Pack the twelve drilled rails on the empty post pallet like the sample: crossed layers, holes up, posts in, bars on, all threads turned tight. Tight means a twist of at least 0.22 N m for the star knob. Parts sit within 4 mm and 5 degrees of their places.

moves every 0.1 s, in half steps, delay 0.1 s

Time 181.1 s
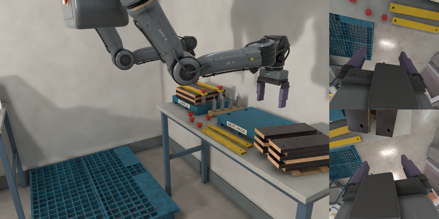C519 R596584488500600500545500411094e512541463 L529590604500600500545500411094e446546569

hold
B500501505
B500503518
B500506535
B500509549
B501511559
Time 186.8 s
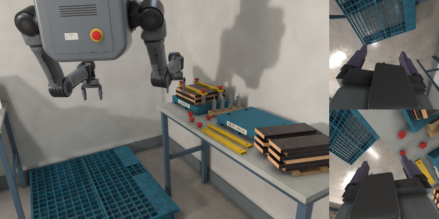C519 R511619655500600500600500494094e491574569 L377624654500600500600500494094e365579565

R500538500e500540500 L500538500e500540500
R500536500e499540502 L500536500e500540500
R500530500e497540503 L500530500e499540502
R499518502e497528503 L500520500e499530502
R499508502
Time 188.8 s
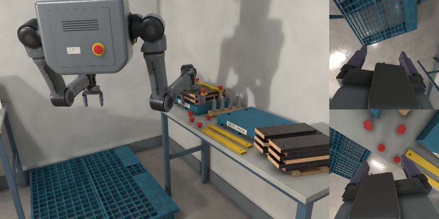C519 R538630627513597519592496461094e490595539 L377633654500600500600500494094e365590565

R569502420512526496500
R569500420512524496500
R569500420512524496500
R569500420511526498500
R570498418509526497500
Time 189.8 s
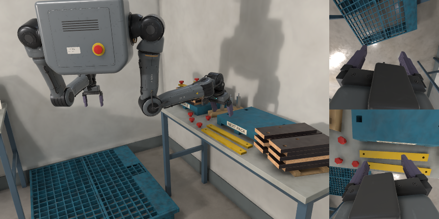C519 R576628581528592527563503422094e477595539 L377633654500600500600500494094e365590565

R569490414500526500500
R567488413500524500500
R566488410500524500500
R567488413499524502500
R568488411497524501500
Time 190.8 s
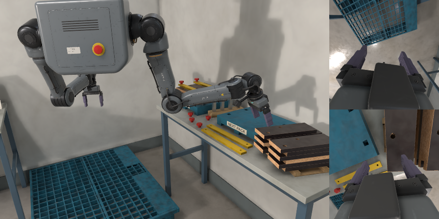C519 R613622532536593510522502402094e506593536 L377633654500600500600500494094e365590565

R532492454496512499500
R520496473498508499500
R508500488
R501498496
hold
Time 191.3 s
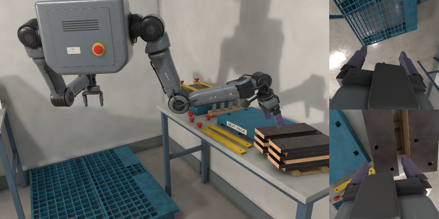C519 R618621525537593506516500401094e511592532 L377633654500600500600500494094e365590565

hold
R508504503499500502500
R520508503499500504500
R537514504497500508500
R550520508498500512500
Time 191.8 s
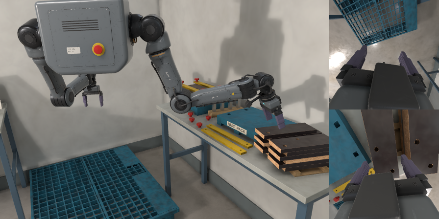C519 R622623526534594505516500401094e516590530 L377633654500600500600500494094e365590565

R554522508498500512500
R551522506499500510500
R532524505499500508500
R518524504
R506524502
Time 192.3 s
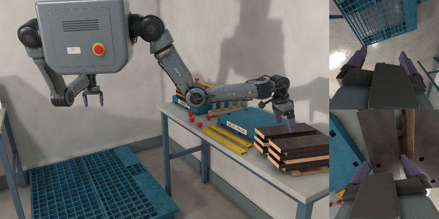C519 R633629528525597504516500401094e529583527 L377633654500600500600500494094e365590565

R501522498
R500516500
R500508500
hold
hold
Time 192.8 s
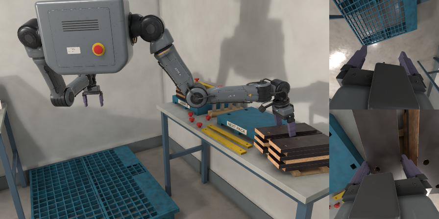C519 R633633528526597504516500401094e529583526 L377633654500600500600500494094e365590565

R500500500500500500484
hold
hold
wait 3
R500500500500500500490
R500494500
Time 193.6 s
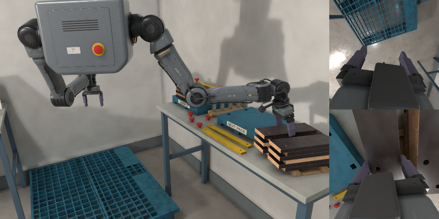C519 R633633528526597504516500401088e529583526 L377633654500600500600500494094e365590565

R499486502500502500500
R500476513500506500500
R498474525498512499500
R493478540498518499500
R490484554501526498500
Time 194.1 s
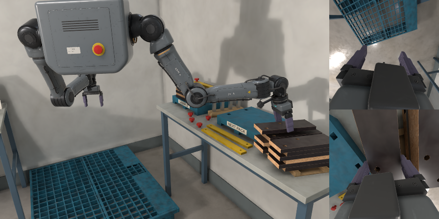C519 R632628533526597501507499400088e528584527 L377633654500600500600500494094e365590565

R488494566501530498500
R487500571498532499500
R486504573498534499500
R486504573501536498500
R485506571501534498500
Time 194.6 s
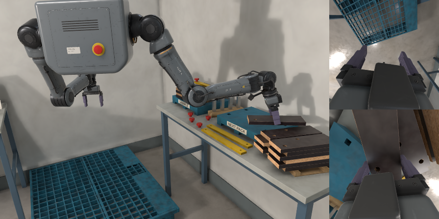C519 R628628552526596492474499403088e528584529 L377633654500600500600500494094e365590565

R485508571501534498500
R487510571501534498500
R487512571502534501500
R485512569502534501500
R485514569502534501500
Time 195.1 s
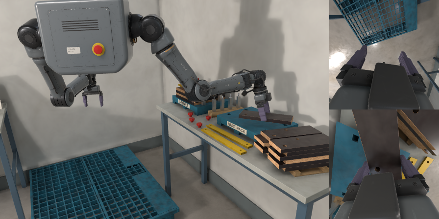C519 R624632572522596484443499418088e533580537 L377633654500600500600500494094e365590565

R486516567502536501500
R485518569502536501500e517476550
R486518567500534500500e515472556
R485520564502534501500e512468563
R487516559502530501500
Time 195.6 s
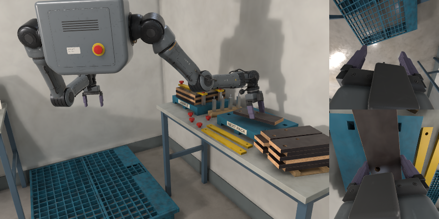C519 R619638590515596478419500442088e538572553 L377633654500600500600500494094e365590565

R488514549502524501500
R493510533502518501500
R496504520500510500500
R499500508500504500500
hold
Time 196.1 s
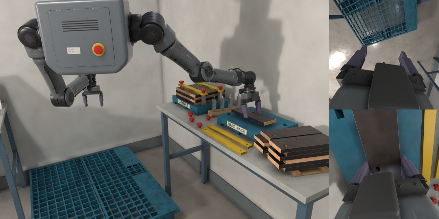C519 R617640598511597477411500455088e539566562 L377633654500600500600500494094e365590565

R500498500
hold
hold
R500504500
R500508500
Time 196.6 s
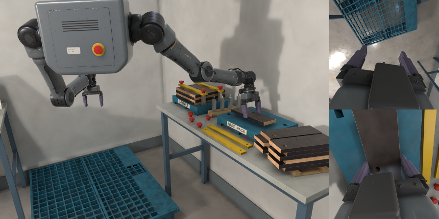C519 R617641598511597477411499454088e539566562 L377633654500600500600500494094e365590565

R501514503
R501518503
R501516503501502498500
R500512500501500498510
R500506500500500500500
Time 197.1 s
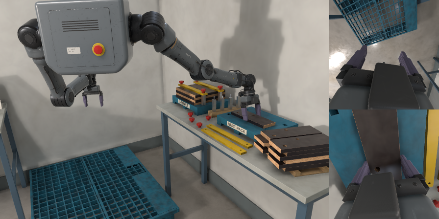C519 R617645598512597477411500455088e540564564 L377633654500600500600500494094e365590565

hold
hold
hold
R498494499
R500482500
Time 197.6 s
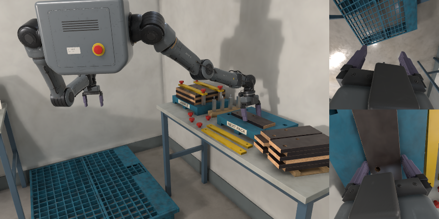C519 R617645598512597477411500455094e540564564 L377633654500600500600500494094e365590565

R502470494500496500500
R503462486498494499500
R503462472499486497500
R506468458499478496500
R507480441499472496500
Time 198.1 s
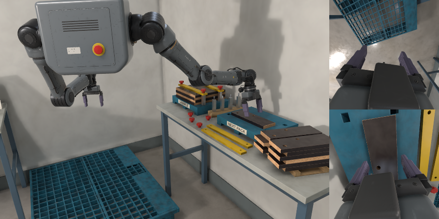C519 R618635592516596478416502446094e537572554 L377633654500600500600500494094e365590565

R510488432499466497500
R512492426497462495500
R510492425497462495500
R508492425497464495500
R510492427497464495500
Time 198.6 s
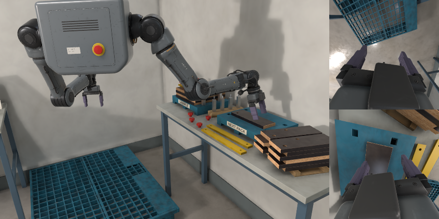C519 R621632573527595484440504420094e530583534 L377633654500600500600500494094e365590565

R510492427497464497500
R510490427497462497500
R508488427497464495500
R506490426497464497500
R506490426497464497500
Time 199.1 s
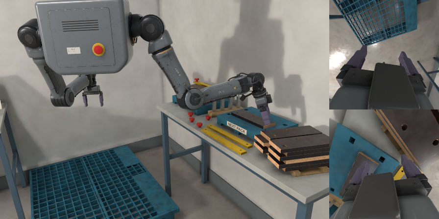C519 R623629552534594493472503404094e520588525 L377633654500600500600500494094e365590565

R507488429497464497500
R505488428496464499500
R505488428496466499500
R503490435498468499500 L500500500
R501490446498474499500
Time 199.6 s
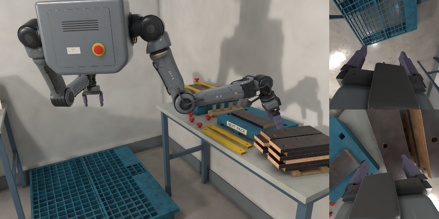C519 R625626533537593503506501400094e515590527 L377633654500600500600500494094e365590565

R502492463498482499500
R501496477498488499500
R499500489
hold
hold
